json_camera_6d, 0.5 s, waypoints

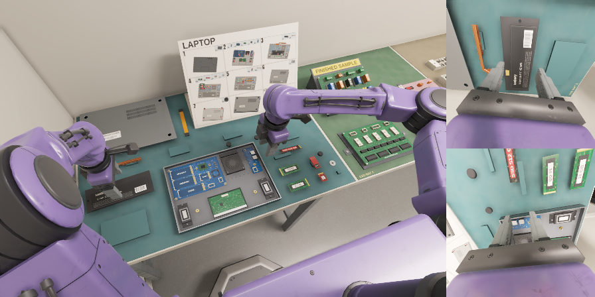R 142 -6 768, -2 54 84, 34 80 -50, 37. L -310 100 687, -2 54 84, 24 82 -52, 67. Base. Camera 712, 2 -54 -84
{"right": {"position": [0.142, -0.006, 0.768], "rotation": [0.942, -0.271, 0.200, 0.336, 0.798, -0.501], "gripper": 0.037}, "left": {"position": [-0.310, 0.100, 0.687], "rotation": [0.971, -0.190, 0.148, 0.240, 0.822, -0.516], "gripper": 0.067}, "base": [0.000, 0.000, 0.000]}

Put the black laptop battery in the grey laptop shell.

{"right": {"position": [0.142, -0.006, 0.767], "rotation": [0.942, -0.271, 0.200, 0.336, 0.798, -0.501], "gripper": 0.037}, "left": {"position": [-0.319, 0.130, 0.724], "rotation": [0.931, -0.295, 0.215, 0.364, 0.790, -0.494], "gripper": 0.067}, "base": [0.000, 0.000, 0.000]}
